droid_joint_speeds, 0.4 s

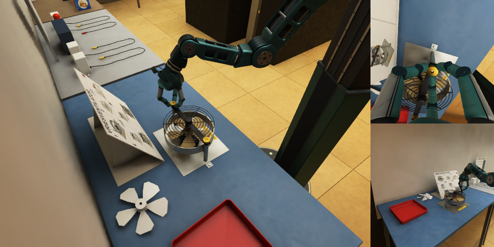R joints -2 25 83 9 -68 166, 582 36 134, 1 0 -100, -96 -27 0, 21, tips 0 -19 152, 17 10 152, -16 9 152. Torso joints 841. Base. Camera 546 717 717, -1 -69 -72, -100 5 -4

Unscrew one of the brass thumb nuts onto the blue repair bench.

[0.15, 0.10, -0.16, 0.71, -0.29, -1.13, 0.97, 0.000, 0.003, -0.001, -0.003, -0.003, -0.002, 0.004, -0.001, -0.002, 0.000, 0.000, 0.000, 0.000]
